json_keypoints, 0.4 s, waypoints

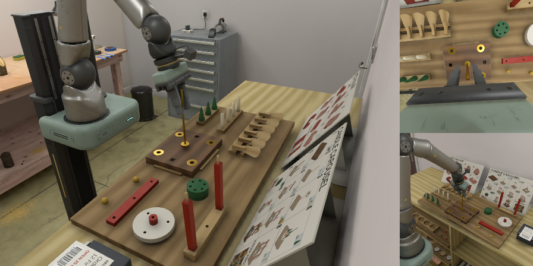R 479 -18 1031, 31 3 -95, -1 -100 -3, 30. Base. Camera 903 -687 1381, -42 77 -48, 88 48 -1
{"arm": {"points": [442.1, -21.4, 1144.8, 479.5, 6.7, 1031.5, 479.1, -43.0, 1030.0]}, "base": [0.0, 0.0, 0.000]}

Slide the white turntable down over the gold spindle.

{"arm": {"points": [431.6, -21.9, 1149.8, 468.9, 6.3, 1036.5, 468.5, -43.5, 1035.0]}, "base": [0.0, 0.2, 0.000]}
